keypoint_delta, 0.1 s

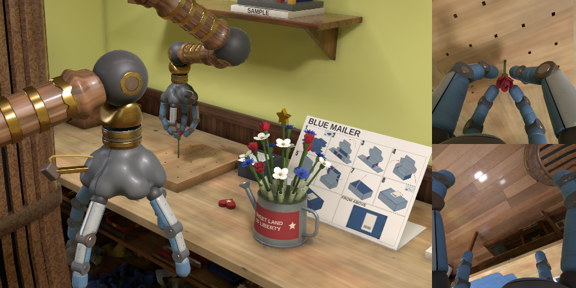R -137 488 857, 0 100 0, 49 0 87, 195, tips 0 -110 179, 109 0 179, 0 109 179, -109 0 179. L -119 682 2035, -1 100 -2, -28 -2 -96, 33, tips 0 26 179, 26 0 179, 0 -27 179, -27 0 179. Camera 816, 1 34 94, 100 -2 0

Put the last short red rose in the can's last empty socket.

R500500500500501499500501499 L499526496504500511498499491t500496499i494500498m500506498r505500498
